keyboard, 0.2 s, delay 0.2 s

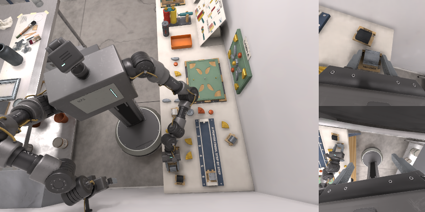R -348 836 -45, 0 100 0, -92 0 -39, 110. L -52 1219 45, 7 71 -70, -99 0 -11, 56. Base. Camera 1247, -11 93 36, 99 11 0

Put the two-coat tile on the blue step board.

L> r1 x26
